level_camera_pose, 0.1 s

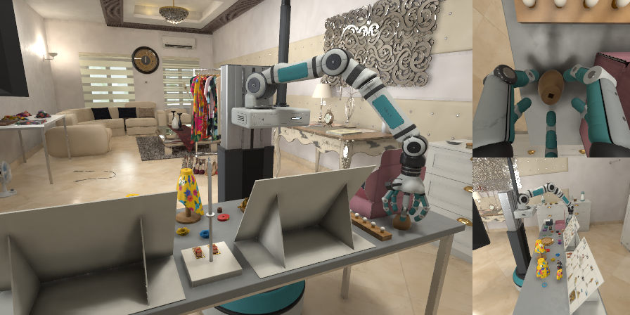R 614 436 917, 0 100 0, 54 0 84, 73, tips 0 -44 146, 42 -14 147, 26 36 147, -26 36 147, -42 -14 146. Base. Camera 493, 0 24 97, 100 -1 0
R653609479500600500554500584073t500500500i500500500m500500500r500500500l500500500 B500500500

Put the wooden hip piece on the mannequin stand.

R654615479500600500553500585072t500501500l501501500
